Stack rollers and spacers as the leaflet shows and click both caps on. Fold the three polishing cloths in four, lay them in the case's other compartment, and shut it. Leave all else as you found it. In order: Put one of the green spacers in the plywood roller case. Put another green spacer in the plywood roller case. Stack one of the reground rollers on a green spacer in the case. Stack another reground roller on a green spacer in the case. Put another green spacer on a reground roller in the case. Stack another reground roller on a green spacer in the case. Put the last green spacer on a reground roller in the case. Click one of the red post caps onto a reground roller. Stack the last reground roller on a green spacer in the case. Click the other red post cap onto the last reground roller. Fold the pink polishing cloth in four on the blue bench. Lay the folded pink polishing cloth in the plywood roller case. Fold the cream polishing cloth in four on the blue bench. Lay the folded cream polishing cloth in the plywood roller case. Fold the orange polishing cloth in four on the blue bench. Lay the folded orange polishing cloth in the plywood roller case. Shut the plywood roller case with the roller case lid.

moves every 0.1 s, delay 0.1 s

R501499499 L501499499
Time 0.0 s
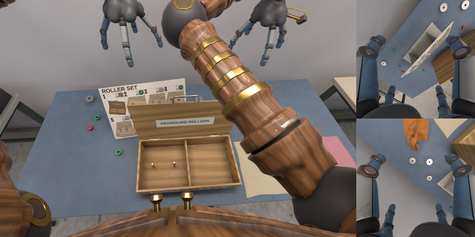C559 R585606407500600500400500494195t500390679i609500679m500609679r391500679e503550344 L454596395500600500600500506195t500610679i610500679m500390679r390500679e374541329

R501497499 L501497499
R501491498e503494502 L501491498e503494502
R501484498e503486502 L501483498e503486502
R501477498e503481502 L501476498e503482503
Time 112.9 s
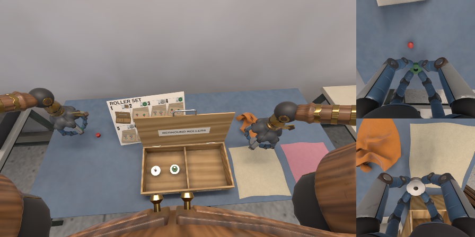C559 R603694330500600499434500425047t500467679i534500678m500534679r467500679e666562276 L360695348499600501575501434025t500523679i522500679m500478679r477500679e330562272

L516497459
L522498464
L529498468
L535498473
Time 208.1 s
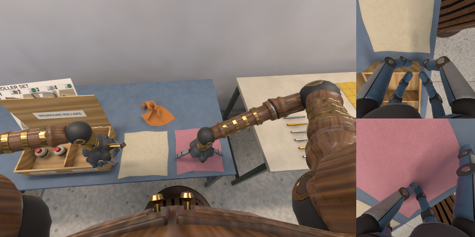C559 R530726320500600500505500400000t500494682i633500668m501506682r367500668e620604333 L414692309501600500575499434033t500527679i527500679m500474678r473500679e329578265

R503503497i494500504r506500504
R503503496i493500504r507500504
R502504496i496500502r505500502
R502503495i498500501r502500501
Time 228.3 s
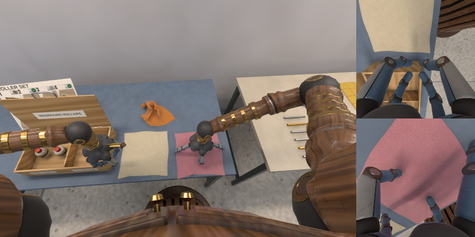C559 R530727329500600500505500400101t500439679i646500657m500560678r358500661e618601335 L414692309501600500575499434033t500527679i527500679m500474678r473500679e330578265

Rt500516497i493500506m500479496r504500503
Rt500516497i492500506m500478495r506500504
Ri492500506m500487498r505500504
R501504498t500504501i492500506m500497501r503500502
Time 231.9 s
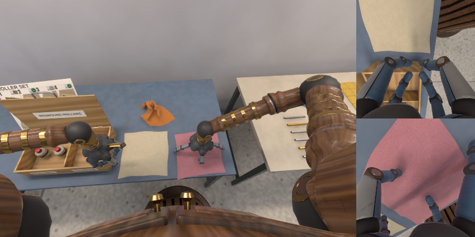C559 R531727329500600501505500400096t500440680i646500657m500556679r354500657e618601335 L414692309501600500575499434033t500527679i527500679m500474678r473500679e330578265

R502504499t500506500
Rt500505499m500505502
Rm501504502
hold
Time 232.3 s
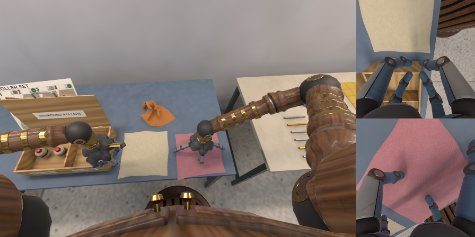C559 R531727329500600499505499400087t500448679i646500657m500555680r354500657e618600335 L414692309501600500575499434033t500527679i527500679m500474678r473500679e329578265

Rt500499500
Rt500501500m501503502
Rt500501500
Rm500499501
Rt500504499i499500501m500493498r502500502
Rt500508498i494500505m500486496r506500505
Rt500509497i492500506m500483495r508500506
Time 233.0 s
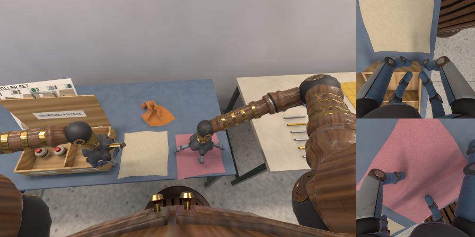C559 R531727329500600499505499400083t500451678i646500657m500553679r354500657e618600335 L414692309501600500575499434033t500527679i527500679m500474678r473500679e329578265

Rt500508498i492500506m500486496r508500506
R501502499t500504500i492500506m500493499r508500506 L501499499
R501502499t500501501i492500506m500500501r508500506
R501503499t500499502i492500505m500503503r508500505
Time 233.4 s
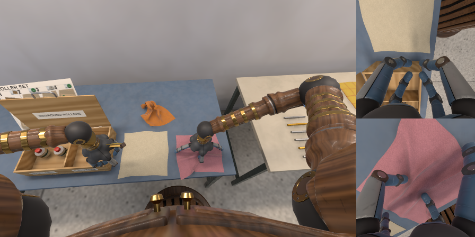C559 R531728329500600501505501400056t500461675i637500664m500536674r363500664e618601335 L414692309501600500575499434033t500527679i527500679m500474678r473500679e329578265

Ri492500505m500504502r508500505
R501504498t500497502m500505503
Ri499500501r501500501
Rt500496502i505500498m500506503r495500497
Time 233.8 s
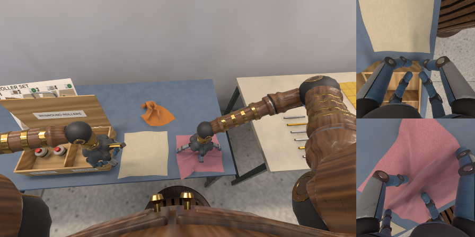C559 R531728329500600501505501400055t500461676i628500670m500536675r372500671e618601335 L414692309501600500575499434033t500527679i527500679m500474678r473500679e329578265

Rt500494502i513500492m500509503r489500493
Rt500492502i516500488m500511503r483500488
R501504499t500492502i511500491m500512503r486500489
Rt500491503m500512504r492500493
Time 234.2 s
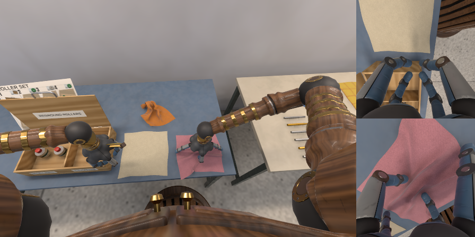C559 R531728329500600501505501400058t500460677i640500663m500538676r362500664e618601335 L414692309501600500575499434033t500527679i527500679m500474678r473500679e329578265

Rt500493503i505500496m500511504
Rm500508504
R502504499t500500501i503500497m500500501r497500497
Rt500504499i497500503m500495499r501500500
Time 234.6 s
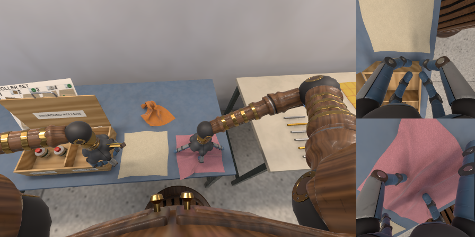C559 R531727329500600501505501400066t500456678i644500659m500542677r359500662e618601335 L414692309501600500575499434033t500527679i527500679m500474678r473500679e329578265

Rt500506498i492500506m500493498r504500503
Rt500508498i492500506m500489497r505500504
Rt500507498i492500506m500489497r504500503
Rt500508498i492500506m500489497r502500502
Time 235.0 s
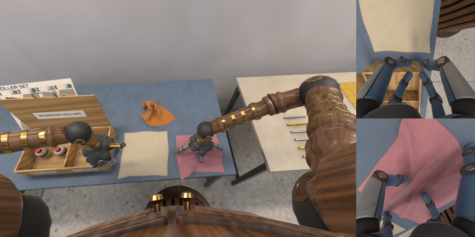C559 R531728329500600501505501400054t500462676i638500664m500535675r366500668e618601335 L414692309501600500575499434033t500527679i527500679m500474678r473500679e329578265

R501503498t500504500i492500505m500495499r502500501
Rt500500502i492500505m500501502r502500501
R501503498t500497503i492500505m500505503r503500502
Rt500496503i492500505m500506503r504500502
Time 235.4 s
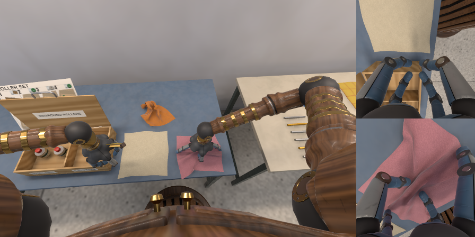C559 R531728329500600501505501400038t500469674i629500670m500527673r370500670e618601335 L414692309501600500575499434033t500527679i527500679m500474678r473500679e329578265

Ri494500503m500505503r502500501
R501504499t500495503i502500499m500506503r497500498
Rt500492504i515500491m500510504r487500491
Rt500490504i523500484m500512504r482500487
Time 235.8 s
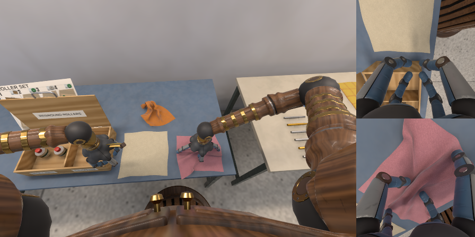C559 R531728329500600502505502400040t500469675i622500674m500529674r372500672e618601335 L414692309501600500575499434033t500527679i527500679m500474678r473500679e329578265

Rt500489504i519500486m500513504r485500488
Rt500488504m500514505
Rt500490504i505500496m500512505
R501504499t500490504i503500497m500512505r499500499
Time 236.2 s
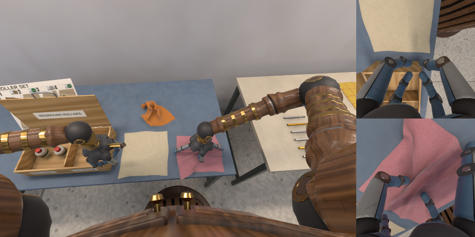C559 R531728329500600501505501400050t500465676i643500660m500534676r355500659e618601335 L414692309501600500575499434033t500527679i527500679m500474678r473500679e330578265

Rt500496502m500505503
Rt500502500i498500501m500497500r504500504
Rt500507498i492500506m500491497r507500506
R502504499t500506498r508500506
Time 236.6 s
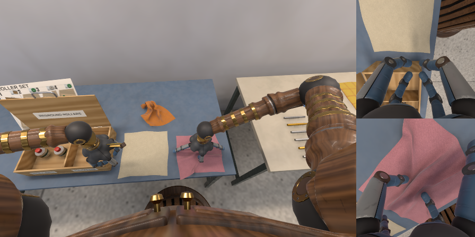C559 R531727329500600501505501400054t500462677i645500658m500536677r355500658e618601335 L414692309501600500575499434033t500527679i527500679m500474678r473500679e329578265

Rt500503499i492500506m500496499r508500506
R501503499t500499502i492500506m500501502r508500506
Rt500497503i492500505m500504503r508500505
R501503498t500496503i493500505m500505503r508500505
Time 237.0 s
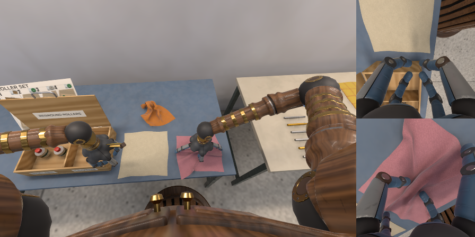C559 R531728329500600501505501400040t500469675i635500666m500528675r364500666e618601335 L414692309501600500575499434033t500527679i527500679m500474678r473500679e329578265

Rr504500502
Ri501500499r498500499
Ri505500497m500506503r494500496
R501504499i507500495r493500496
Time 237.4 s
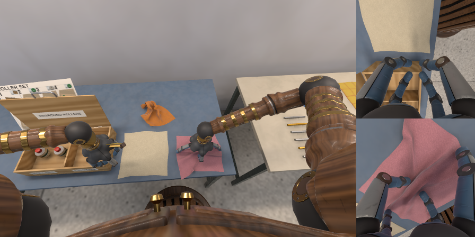C559 R531728329500600502505501400041t500468676i629500670m500529675r371500670e618601335 L414692309501600500575499434033t500527679i527500679m500474678r473500679e329578265

R501504500t500495503i508500495m500507503r493500495
R501503501t500494503i509500493m500508503r491500493
R501503502t500491503i510500492m500511503r490500492
R501503503t500492503i508500494m500509503
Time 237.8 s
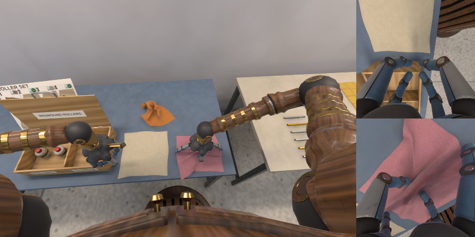C559 R531727330500600501505501400043t500468676i638500664m500531676r362500664e618601335 L414692309501600500575499434033t500527679i527500679m500474678r473500679e329578265

R501503503t500487502m500514503
R501504502t500490503
R501503502t500485502m499516503
R501503502t500488503m499515504
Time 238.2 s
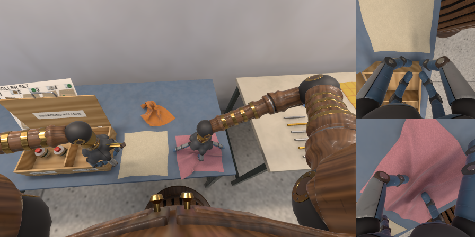C559 R530727331500600501505501400057t500461677i646500657m500538677r354500658e618600336 L414692309501600500575499434033t500527679i527500679m500474678r473500679e329578265

R501503503t500485502m499517503
R502503503t500488502m499516503
R502503502t500489501m500516503
R501503502t500490500m500516502
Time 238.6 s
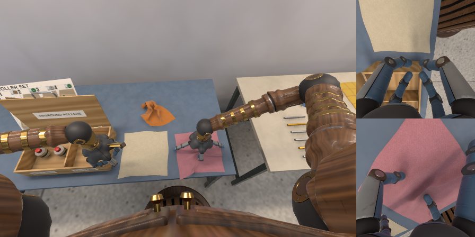C559 R530727332500600501505501400081t500448679i646500657m500549678r354500658e617600336 L414692309501600500575499434033t500527679i527500679m500474678r473500679e329578265

R501503502t500493500
R501503502m500510502
R501503502t500505500m500499501
R502502503t500502500m500498500
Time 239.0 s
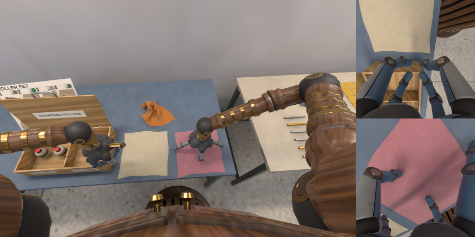C559 R530727333500600500505500400096t500441679i646500657m500557679r354500658e617599336 L414692309501600500575499434033t500527679i527500679m500474678r473500679e329578265

R502502503t500507499i496500503m500488498r502500502
R501503503t500510497i494500505m501483496r505500504
R501504503t500506499i496500503m501489498r504500503
R500504502t500499501i501500499m500502501r500500499
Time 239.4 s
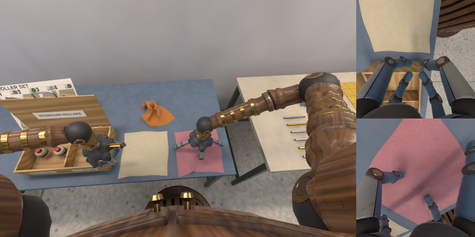C559 R530727335500600500505500400080t500448678i643500660m500548677r356500659e617599337 L414692309501600500575499434033t500527679i527500679m500474678r473500679e329578265

R500504501t500489502i504500496m500516503r496500496
R501504502t500494502i505500496m500511503
R501505502t500489502m499517503r497500498
R501505502t500493502m500514503
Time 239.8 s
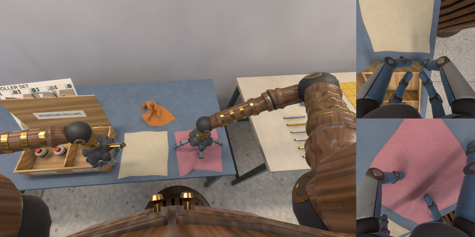C559 R530727336500600501505501400082t500447678i645500658m500548676r355500658e617599337 L414692309501600500575499434033t500527679i527500679m500474678r473500679e329578265

R501505503t500486502m499521503
Rt500490502m500516504
R502506502t500486501m499521503
R502506502t500484501m500523502
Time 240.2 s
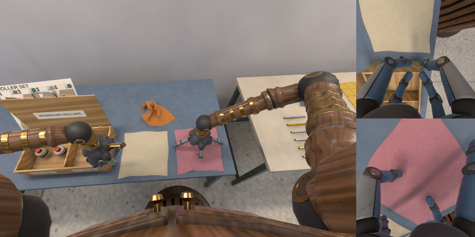C559 R530727338500600501505501400097t500440678i647500657m500557677r354500657e616598337 L414692309501600500575499434033t500527679i527500679m500474678r473500679e330578265

Rt500483501m500525502
Rt500482501m500525502
Rt500482501m500526502
Rt500487500m500524501
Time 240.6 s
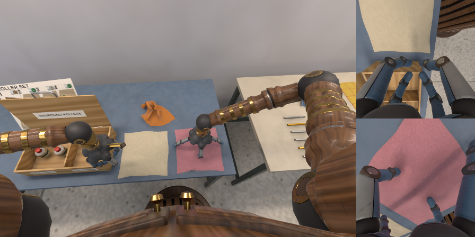C559 R530727338500600500505500400110t500433679i646500657m500563678r354500657e616598338 L414692309501600500575499434033t500527679i527500679m500474678r473500679e330578265

Rm500525501
Rm500526501
hold
R501504499t500488501m500527502
hold
R503503498t500493500m500514501
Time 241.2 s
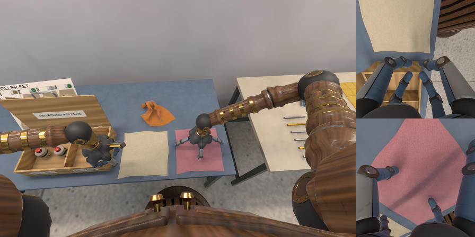C559 R530727338500600499505499400131t500424679i646500657m500575679r354500657e616598338 L414692309501600500575499434033t500527679i527500679m500474678r473500679e329578265

R504503497t500510499i497500503m500485499r502500502
R506503496t500520498i493500506m501469496r506500505
R508502495t500528496i493500506m501457492r507500506
R509502495t500522496i492500506m501466492r508500506
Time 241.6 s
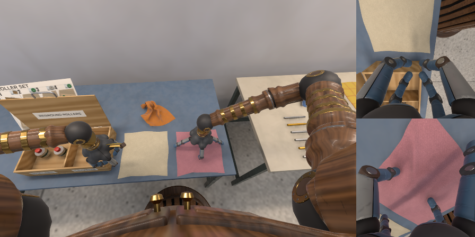C559 R532727337500600500505500400103t500437678i642500661m499560678r357500661e617598337 L414692309501600500575499434033t500527679i527500679m500474678r473500679e330578265

R510501495t500515498i492500506m500481496r508500506
R510500495t500506501i492500506m500496502r508500506
R510501494t500492504i509500492m500518507r491500492
R510502493t500484503m500525506
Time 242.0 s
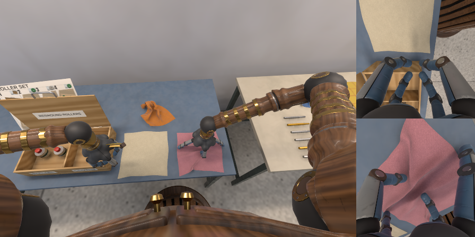C559 R535728335500600501505501400060t500456676i634500668m500536674r366500667e620597335 L414692309501600500575499434033t500527679i527500679m500474678r473500679e329578265

R511503494t500476503m500526504r489500491
R511504495t500477501i505500496m500527502
R511504494t500482500m501525502
R511503494t500487500m502524502
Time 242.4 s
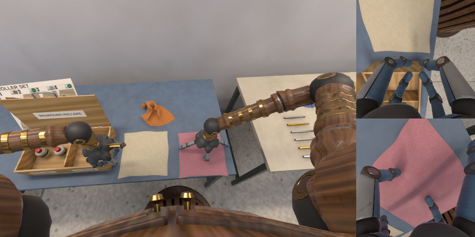C559 R539727333500600501505501400101t500435678i646500657m499555677r354500657e623596333 L414692309501600500575499434033t500527679i527500679m500474678r473500679e330578265

R511503494m502524502
R511503494m503526502
R511503493t500488501m503527502
R511503494m503528502
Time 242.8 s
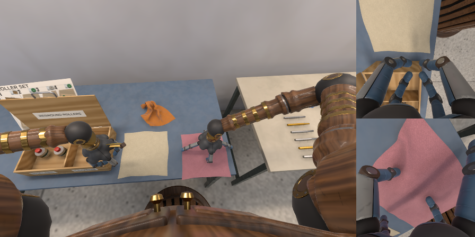C559 R543727331500600500505500400105t500434678i646500657m499559677r354500657e626595331 L414692309501600500575499434033t500527679i527500679m500474678r473500679e329578265

R511503494t500488502m502530502
R512503494t500487502m502531502
R512503494m502532502
R511503494t500485501m503533501
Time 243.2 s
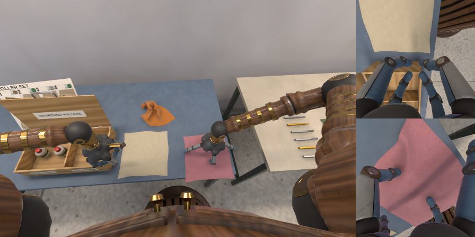C559 R547727329500600500505500400105t500436679i646500657m499561678r354500657e630594329 L414692309501600500575499434033t500527679i527500679m500474678r473500679e329578265

R511503494t500484501m503533500
R510504494t500483501m503534500
R509503495t500482501m503534500
R507503496t500481501m503535500
